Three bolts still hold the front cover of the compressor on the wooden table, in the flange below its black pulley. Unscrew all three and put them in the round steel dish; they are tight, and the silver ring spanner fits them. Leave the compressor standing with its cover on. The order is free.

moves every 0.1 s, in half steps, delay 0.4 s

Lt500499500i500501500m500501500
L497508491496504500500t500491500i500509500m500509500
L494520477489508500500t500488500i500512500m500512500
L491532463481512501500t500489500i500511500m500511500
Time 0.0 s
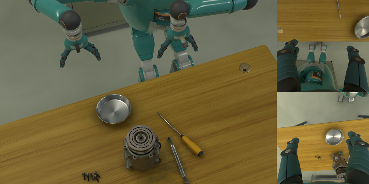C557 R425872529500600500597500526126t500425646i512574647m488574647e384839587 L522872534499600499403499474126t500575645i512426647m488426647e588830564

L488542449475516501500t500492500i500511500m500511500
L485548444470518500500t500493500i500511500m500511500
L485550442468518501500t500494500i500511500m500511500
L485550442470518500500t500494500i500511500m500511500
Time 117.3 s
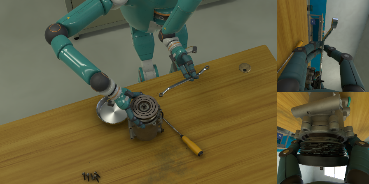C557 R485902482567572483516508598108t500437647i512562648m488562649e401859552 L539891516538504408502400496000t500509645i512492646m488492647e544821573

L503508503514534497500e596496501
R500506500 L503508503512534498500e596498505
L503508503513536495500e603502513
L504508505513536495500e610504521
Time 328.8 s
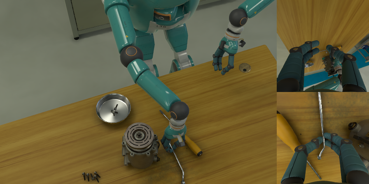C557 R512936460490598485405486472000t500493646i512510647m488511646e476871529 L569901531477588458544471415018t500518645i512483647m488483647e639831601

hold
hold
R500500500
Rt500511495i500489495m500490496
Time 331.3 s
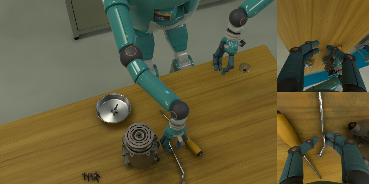C557 R512934460490598485405486472021t500479645i512517646m488517647e475870529 L569901531477588458544471415018t500518645i512483647m488483647e639831601

R520498450469494486500
R522498451468494484500
R522498451468492484500
R521500452469492486500
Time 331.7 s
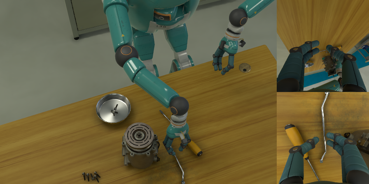C557 R516929452498595469405488471019t500481646i512517646m488517647e471868528 L569901531477588458544471415018t500518645i512483647m488483647e639831601

R518500457472494487500
R516500464477496489500
R511510477485498493500
R505518490
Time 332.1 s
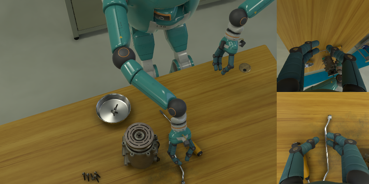C557 R521928441510585448406491468019t500482646i512517646m488517647e468871528 L569901531477588458544471415018t500518645i512483647m488483647e639831601

R501514497
hold
hold
hold
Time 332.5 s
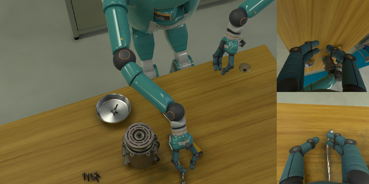C557 R525929433517574435406493467019t500482646i512517646m488517647e468874528 L569901531477588458544471415018t500518645i512483647m488483647e639831601

R499502498
R497504499
R498506501
R500506500
R502506499
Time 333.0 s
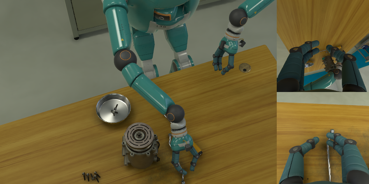C557 R525931432518573434406493467019t500482646i512517646m488517647e469875529 L569901531477588458544471415018t500518645i512483647m488483647e639831601

R503508501
R505506502
R506506504
R506506504
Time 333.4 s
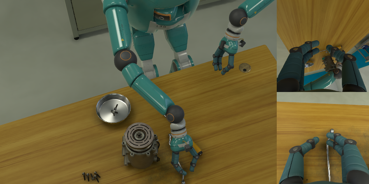C557 R525932432518573434406493467019t500482646i512517646m488517647e469876529 L569901531477588458544471415018t500518645i512483647m488483647e639831601

R507506502
R507506502
R505508502
R503508501
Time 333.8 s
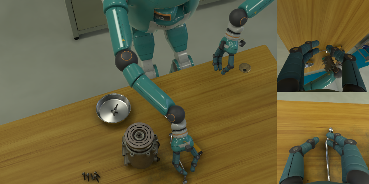C557 R526933433518573434406493467019t500482646i512517646m488517647e470877529 L569901531477588458544471415018t500518645i512483647m488483647e639831601

R502508499
R500506500
R500506500
hold
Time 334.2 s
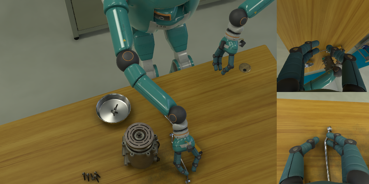C557 R527935433518573434406493467019t500482646i512517646m488517647e471877529 L569901531477588458544471415018t500518645i512483647m488483647e639831601

hold
R500496500
R500490500
R500484500
R501482502
R503486503
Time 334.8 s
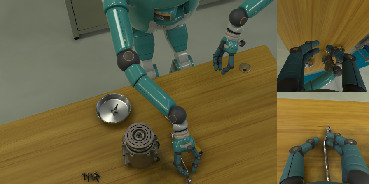C557 R527935433518573434406493467018t500482646i512517646m488516646e472878529 L569901531477588458544471415018t500518645i512483647m488483647e639831601

R508492504
hold
hold
hold
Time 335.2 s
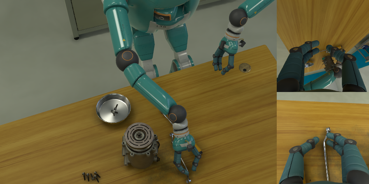C557 R527932433518573434406493467019t500482646i512517646m488517647e471876529 L569901531477588458544471415018t500518645i512483647m488483647e639831601

R503500501
R508502504
R508504504
R505506502
R503508501
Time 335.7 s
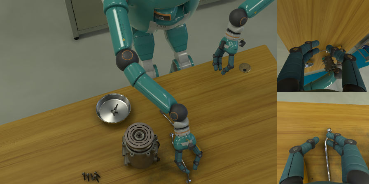C557 R528931434518573434406493467019t500482646i512517646m488517647e471876529 L569901531477588458544471415018t500518645i512483647m488483647e639831601

R503508501
R505508502
R505508502
R505508502
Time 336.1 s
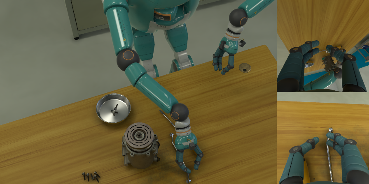C557 R529932434518573434406493467019t500482646i512517646m488517647e472876529 L569901531477588458544471415018t500518645i512483647m488483647e639831601

R505504502
R505504502
R505506502
R503506501
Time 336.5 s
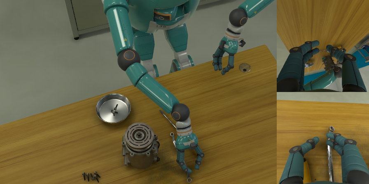C557 R530933435518573434406493467019t500482646i512517646m488517647e473877529 L569901531477588458544471415018t500518645i512483647m488483647e639831601

R500504500
R500504500
Rm500501500
hold
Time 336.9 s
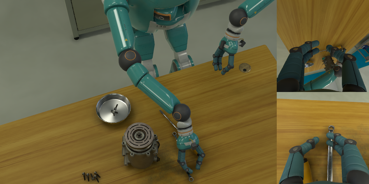C557 R531934435518573434406493467019t500482646i512517646m488517647e474877530 L569901531477588458544471415018t500518645i512483647m488483647e639831601

hold
R498478505t500492500i500509500m500511500 Lt500508500i500493500m500492500
R497450514t500483500i500517500m500522500 Lt500517500i500484500m500484500
R491426529t500476500i500524500m500526500 Lt500524500i500477500m500476500
R490424548t500473500i500527500m500527500 Lt500527500i500473500m500473500
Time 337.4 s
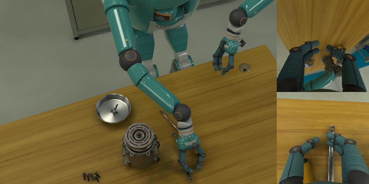C557 R531934435518573434406493467018t500482646i512517646m488516646e474877530 L569901531477588458544471415018t500518645i512483647m488483647e639831601

R487434569t500472500i500528500m500526500 Lt500527499i500472499m500472499
R487448586t500472500i500528500m500524500 Lt500529499i500472499m500473499
R485458593t500475499i500522500m500525499 Lt500525500i500473499m500474499
R487458592t500483499 Lt500516501
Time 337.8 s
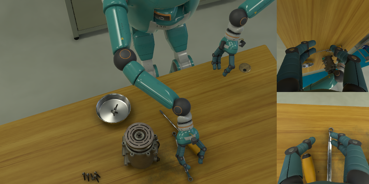C557 R531925439518573434406493467048t500467646i512531647m488534647e467872528 L569901531477588458544471415045t500532646i512470647m488470647e639831601

R487458592500500500500t500492499i500510499 Lm500490499
R487458592t500497500m500502500 Lt500504499
R485458593 Lt500502499m500499500
R486460588
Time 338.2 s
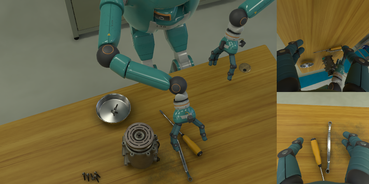C557 R528913456518573434406493467114t500433646i512564647m488565647e451864527 L569901531477588458544471415113t500566646i512436647m488436647e639831601

R490468572
R494478551
R497488527
hold
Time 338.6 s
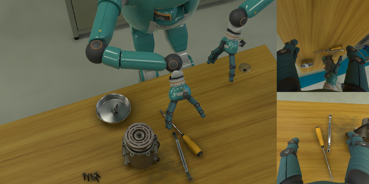C557 R525904476518573434406493467126t500425645i512574646m488574646e442859529 L569901531477588458544471415126t500574646i512426646m488427646e639831601

hold
hold
hold
hold
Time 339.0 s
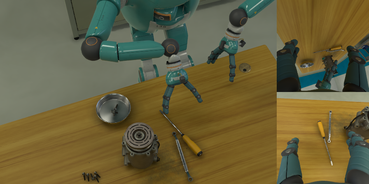C557 R523898488518573434406493467126t500424646i512574646m488574646e439856530 L569901531477588458544471415126t500575645i512426646m488426646e639831601

L501500502
hold
hold
hold
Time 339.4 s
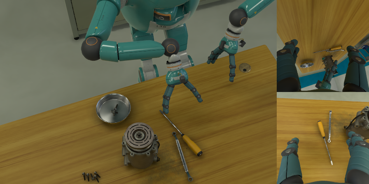C557 R523898488518573434406493467126t500424646i512574646m488574646e439856530 L569901531477588458544471415126t500575645i512426646m488426646e639831601

hold
hold
hold
hold
